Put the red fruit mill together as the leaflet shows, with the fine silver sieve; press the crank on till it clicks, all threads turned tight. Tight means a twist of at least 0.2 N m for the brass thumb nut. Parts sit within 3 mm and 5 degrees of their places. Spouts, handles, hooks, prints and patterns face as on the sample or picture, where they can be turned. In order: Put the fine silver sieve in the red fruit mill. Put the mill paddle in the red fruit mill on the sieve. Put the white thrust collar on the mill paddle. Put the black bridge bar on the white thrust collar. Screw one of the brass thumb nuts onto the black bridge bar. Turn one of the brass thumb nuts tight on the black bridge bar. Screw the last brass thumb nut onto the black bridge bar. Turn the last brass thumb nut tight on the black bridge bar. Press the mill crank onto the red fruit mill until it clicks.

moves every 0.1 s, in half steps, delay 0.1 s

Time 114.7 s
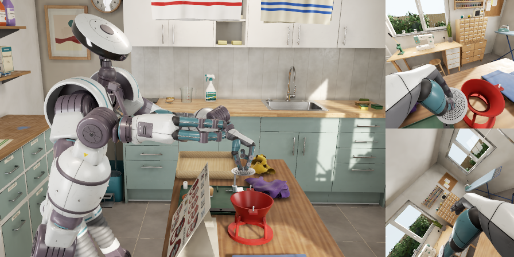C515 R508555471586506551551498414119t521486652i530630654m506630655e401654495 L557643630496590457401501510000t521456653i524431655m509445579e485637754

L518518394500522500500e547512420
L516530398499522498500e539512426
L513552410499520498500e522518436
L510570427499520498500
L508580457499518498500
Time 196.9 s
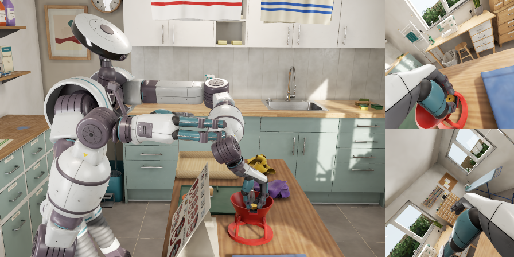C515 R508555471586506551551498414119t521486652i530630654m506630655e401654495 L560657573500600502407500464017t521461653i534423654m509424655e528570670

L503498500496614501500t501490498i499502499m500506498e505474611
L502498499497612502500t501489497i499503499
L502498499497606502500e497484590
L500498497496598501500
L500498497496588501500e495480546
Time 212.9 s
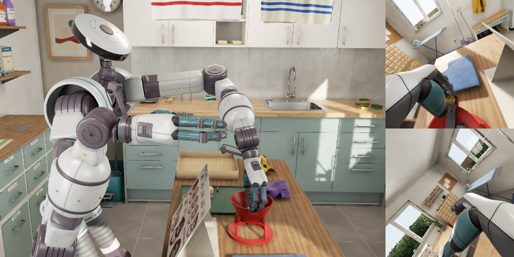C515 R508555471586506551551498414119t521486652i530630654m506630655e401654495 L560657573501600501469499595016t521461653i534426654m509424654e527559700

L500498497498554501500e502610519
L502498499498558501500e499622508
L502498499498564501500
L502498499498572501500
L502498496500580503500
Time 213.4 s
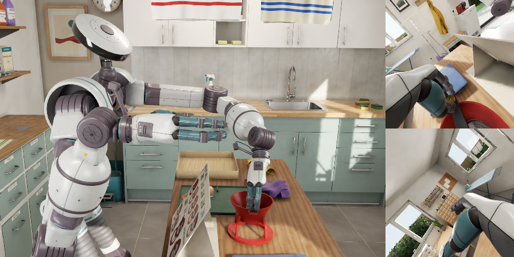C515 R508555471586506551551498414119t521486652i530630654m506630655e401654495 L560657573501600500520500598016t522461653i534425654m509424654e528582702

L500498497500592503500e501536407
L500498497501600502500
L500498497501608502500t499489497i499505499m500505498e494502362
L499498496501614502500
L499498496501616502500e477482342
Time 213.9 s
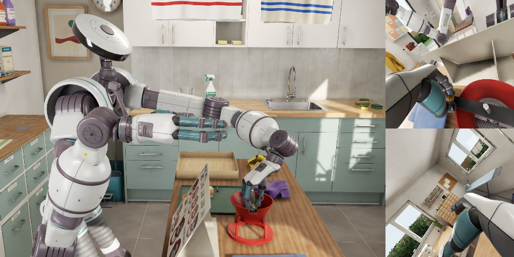C515 R508555471586506551551498414119t521486652i530630654m506630655e401654495 L560657573501600499587500549016t522460653i534425655m509423654e527591679

L498500497503612500500
L498498497503576500500
hold
hold
hold
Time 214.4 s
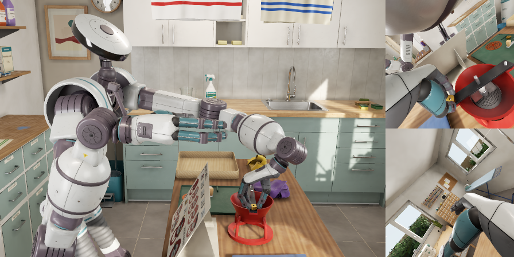C515 R508555471586506551551498414119t521486652i530630654m506630655e401654495 L560657573499600499599501487016t522461653i534425655m509424654e523589653

L498498497502498499500t498491497i499505498m500504498
L498498497502494499500t500497499i500502499m500502499
L499496498502488499500t501500500i500499500m500499500
L499496498500480500500t500501500
L499496498500462500500i500499500m500499500e510500540
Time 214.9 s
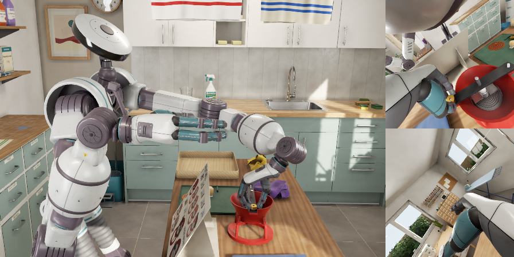C515 R508555471586506551551498414119t521486652i530630654m506630655e401655495 L560657573500600500600500493019t522462653i535424655m509423654e523589653

L500500500500440500500t500501500i500499500m500499500
L501500502500414500500t500502500i499498500m500497500e520510607
L500502503498396501500t500506500i499493500m500494500
L501498504498388501500m500495500e516506648
L501498504498388501500i500496499
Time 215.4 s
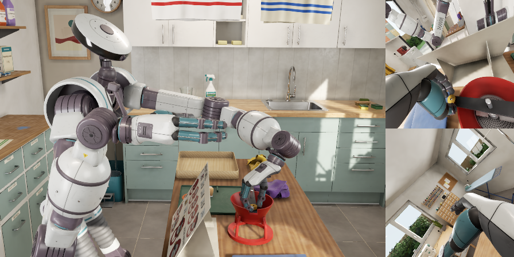C515 R508555471586506551551498414119t521486652i530630654m506630655e401655495 L560657572501600501582499557028t522467653i534418655m509418654e527590673

L500498503497396500500t499500500e502480623
L497498500496406501500t500499500i500501500
L497498500496416501500e499450576
L497502500497424500500t500499500
L500498500499432498500e502410526
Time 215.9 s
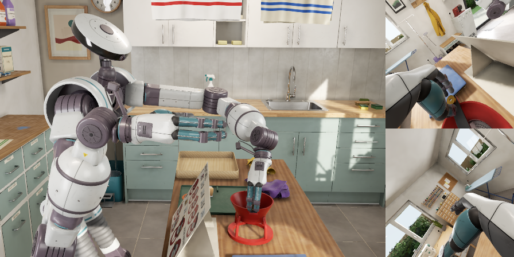C515 R508555471586506551551498414119t521486652i530630654m506630655e401654495 L560657572500600501512499599031t522468653i534417655m509416654e528584700

L500500500499440498500
L500500500499444498500
L497502500499446498500e499476506
L500500500499446498500e500516510
L501502502500440500500e500540507
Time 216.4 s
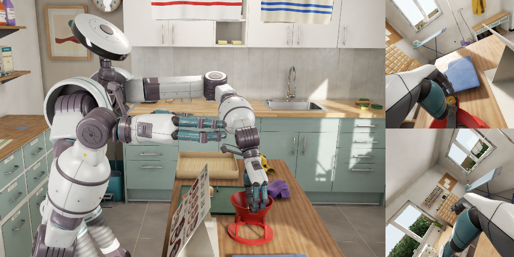C515 R508555471586506551551498414119t521486652i530630654m506630655e401654495 L560657572500600500461500592030t522467653i534417655m509416654e528566703

L504496502500432500500
L503498500502422499500
L500502500502414499500
L498502497503406498500e505516434
L499502498503396498500
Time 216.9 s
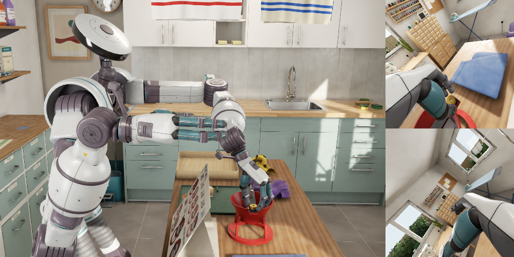C515 R508555471586506551551498414119t521486652i530630654m506630655e401654495 L560657573499600499417499555030t521467653i534417655m509416654e528574700

L500500497503390498500e501516394
L500504500504390499500
L500500500504406499500e495520399
L496504501504444499500
hold
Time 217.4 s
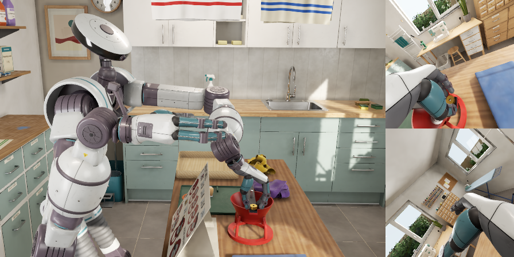C515 R508555471586506551551498414119t521486652i530630654m506630655e401654495 L560657572500600498407499463030t522467653i534417655m509416654e528580678

hold
L500500503503500500500
Lt500497500i500503500m500502500
L499500498501502502500t500495500i500506500m500504500
L497500500501506502500t500495500i500506500m500504500
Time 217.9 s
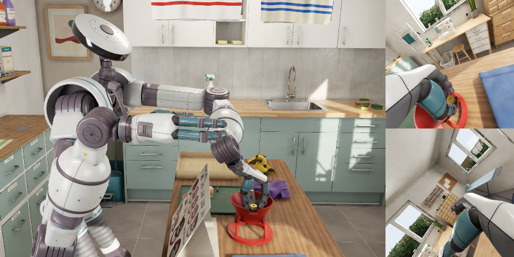C515 R508555471586506551551498414119t521486652i530630654m506630655e401654495 L560657573500600500408500460028t522466653i534418655m509417654e528580675

L498500501500508500500t500495500i500506500m500505500
L498500501500508500500t500495500i500506500m500505501
L500500500500510500500t500500499i500501499m500505500
L500502500500520500500t500496499i499503499m500501499
L500502500500536500500t500491497i499505498m499502498
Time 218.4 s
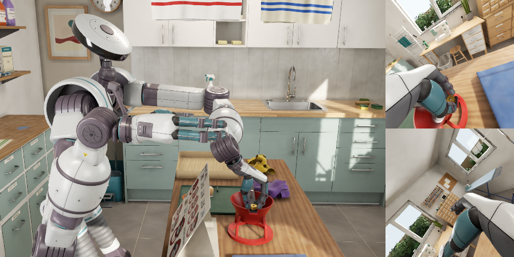C515 R508555471586506551551498414119t521486652i530630654m506630655e401654495 L560657573500600501405500468019t522463654i534424655m509423655e528580676

L498500501498558501500t500487497i499507498m499503498e505480556
L500500500498584501500t500487497
L501498502497602500500m500505498e500478597
L501498502497608500500
L501498502496604501500e494482582
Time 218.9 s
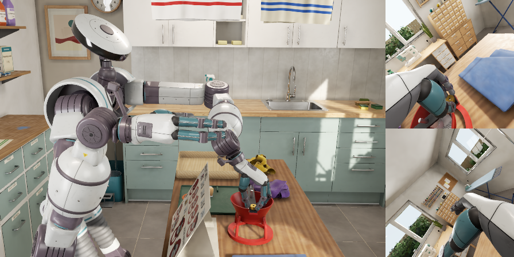C515 R508555471586506551551498414119t521486652i530630654m506630655e401655495 L559657573501600502406500533017t521461653i534425655m509422654e529576691

L501500502497590502500
L502500499497578502500e495468534
L502500499497568502500e498468517
L502498499497562502500
L502500499497556502500
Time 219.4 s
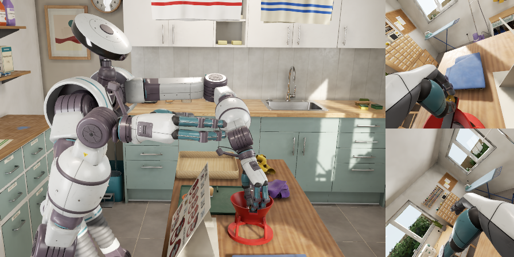C515 R508555471586506551551498414119t521486652i530630654m506630655e401654495 L559657573501600501451499587017t522461653i534425655m509423654e528569703

L502498499498554501500
L502498499498556501500e499558506
L500498497498560501500e496596501
L502500499498564501500e493620490
L502498499498550501500e492596483
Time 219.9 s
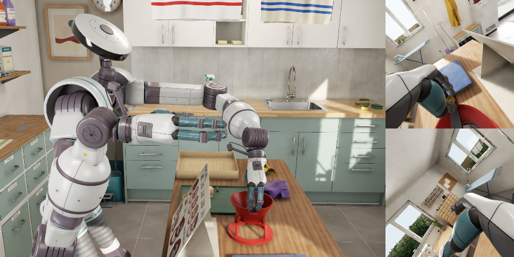C515 R508555471586506551551498414119t521486652i530630654m506630655e401654495 L559657573501600500500500600017t522462654i534425654m509423654e527579705

L500500497498526501500
L500498497
hold
Lm500503499
L500500497501498502500t499494498i499502499m500501499
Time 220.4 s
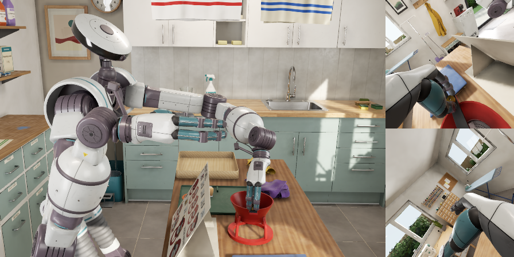C515 R508555471586506551551498414119t521486652i530630654m506630655e401654495 L559657573501600500517500599017t523462654i534425655m509423654e526591703

L502498499501496502500t500501500i500499500m500500499
L502498499500490500500m500499500
L502498499500484500500
L500500500500478500500t500501500i500499500m500499501
L500502500500472500500i500498500m500498500
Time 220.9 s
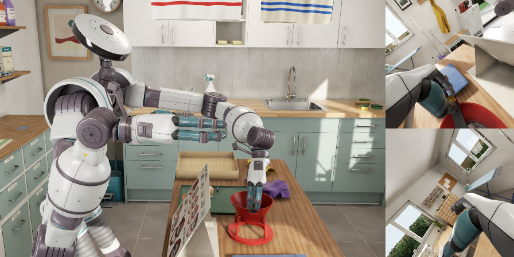C515 R508555471586506551551498414119t521486652i530630654m506630655e401654495 L560657573501600500509500600021t523464654i534424655m509422654e527590703

L500502500500476500500t500504500i500495500m500495500e501482512
L500504500t499503499i500495500m500495500
hold
Lt499500500m500500501
hold
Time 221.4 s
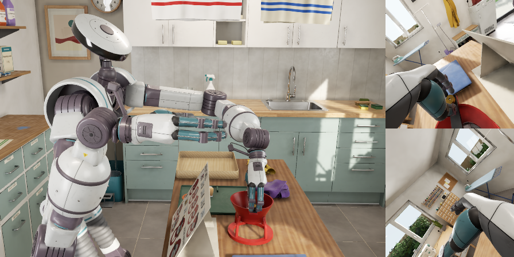C515 R508555471586506551551498414119t521486652i530630654m506630655e401655495 L560658573501600500496500600029t522467653i534418655m509417654e527588706

Lt499499500
Li500501500
Lt499495500i500504500m500504500
L502502499500504500500t500495500i500505500m500506500
L502502499500508500500t500495500i500505500m500506500
L502500499498512501500t500500499i500505500m500506500
L500500500500514500500i500505500m500501500
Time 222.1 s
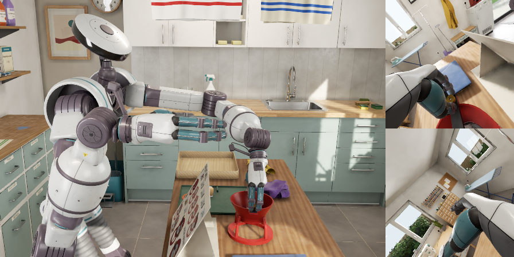C515 R508555471586506551551498414119t521486652i530630654m506630655e401654495 L560658573501600500499500600020t522463654i534423655m509423655e527589705

L500500500500516500500i499506500m500500499
L500500500500524500500t500491499i499503499m500505498
L500502500500532500500t501479495i498507497m500510496e499514478
L501502502500538500500t502475493i498509496m500512496
L500500500500540500500t501475492i498511496m499511495
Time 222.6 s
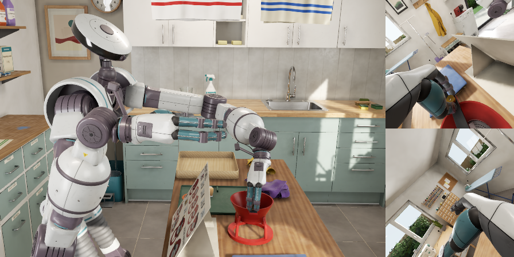C515 R508555471586506551551498414119t521486652i530630654m506630655e401654495 L560658573501600500520500598017t523463653i534425655m509425655e526592702

L500500500501540502500t500478493m499511495
L502500499501538502500t500477493i498512496
L500500500500538500500t499479493e503504460
L500500500500540500500t499477492
L500500500500538500500t499474491i498514495m499512495
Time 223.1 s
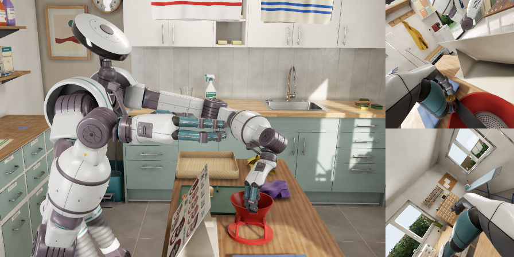C515 R508555471586506551551498414119t521486652i530630654m506630655e401654495 L560658573500600499552501585016t524462653i534425655m509426654e526596693

L500500500500534500500t499471489i498515494m499513494
L500500500502524499500t498470489i497516494
Lm500513494
hold
hold
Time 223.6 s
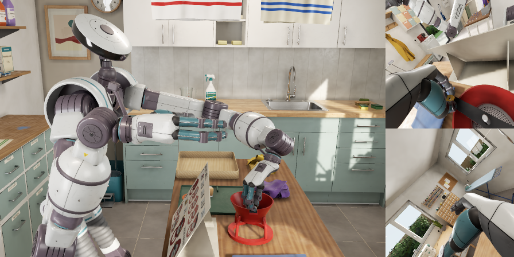C515 R508555471586506551551498414119t521486652i530630654m506630655e401654495 L560658573500600500569500572014t525461653i534426654m508427654e526596685

hold
L499500498500506500500
L500500500500512500500
L500500500500520500500t496471489
L499500498500528500500e501492464
L499500498500534500500
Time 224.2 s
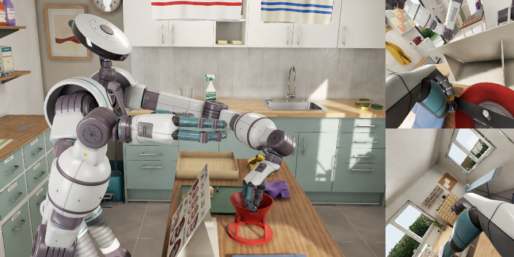C515 R508555471586506551551498414119t521486652i530630654m506630655e401654495 L560658573501600499576500565014t524461653i534425655m508427654e526596683

L500500500501538502500
L498500501500538500500
L498500501500536500500
L498500501500524500500t496471489i498516494m500510496
hold
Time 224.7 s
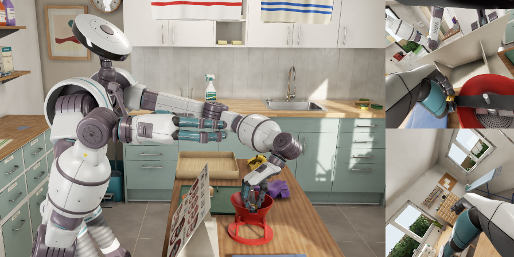C515 R508555471586506551551498414119t521486652i530630654m506630655e401654495 L560658572500600499592501539013t524460653i533425655m508428654e526595672

hold
L498500501502498499500t496478493i497512496m500507497
L498500501502494499500t499493498i499504499m500503499
L498500501502494499500t500501500i500499500m500499500
L498500501500494500500
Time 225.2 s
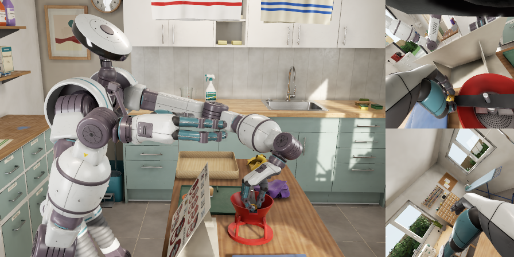C515 R508555471586506551551498414119t521486652i530630654m506630655e401654495 L560658572500600500592500540015t524461653i534425655m508428654e526595670

L500500503500492500500i500499500m500499500e501496512
L500500503500492500500t499500500i500499500m500499500e501496512
Lt500502500i500497500m500497500e502496506
Lt499506499i499493499m500491499
Lt498507500i499493500m501488500
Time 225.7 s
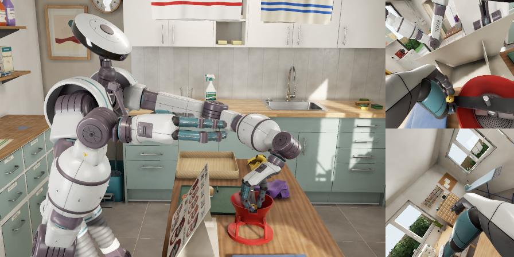C515 R508555471586506551551498414119t521486652i530630654m506630655e401654495 L560658573500600500590500544021t523464653i535422655m508425654e526595672

L500500500t498504500i499496500m501491500
Lt499499500i500501500m501499500
L500500500500498500500m501503500
L500496500500494500500i500501500
L500494500500492500500
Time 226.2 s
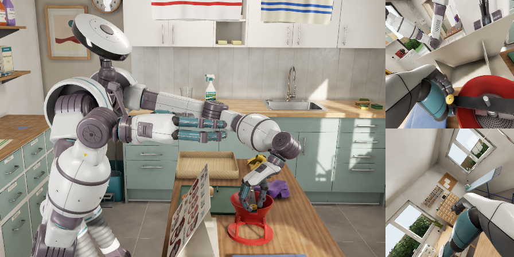C515 R508555471586506551551498414119t521486652i530630654m506630655e401654495 L560658573500600500589500545030t522468653i534418654m509416654e526595673

L500494500500492500500
L500496500500488500500
L500498500500480500500
L500500500500462500500
L500500500500442500500e504502575
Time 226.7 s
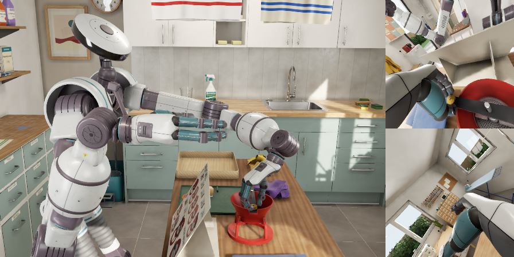C515 R508555471586506551551498414119t521486652i530630654m506630655e401654495 L560657572500600500583500557029t522467653i534418654m509418654e526595677

L500500503500420500500
L500498503498408501500e502480606
L498500501497408500500e500460597
L500498500497416500500
L497502500497438500500
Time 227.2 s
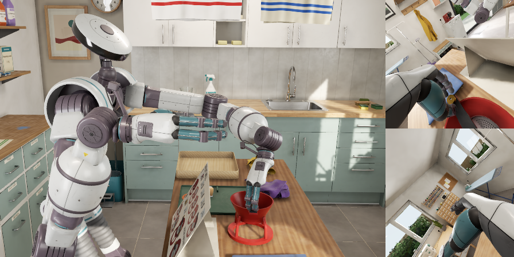C515 R508555471586506551551498414119t521486652i530630654m506630655e401654495 L560657573500600501525499597029t522467653i534418654m509418654e527591698

L499504498497468500500e499478526
L499504498
hold
hold
L501500502
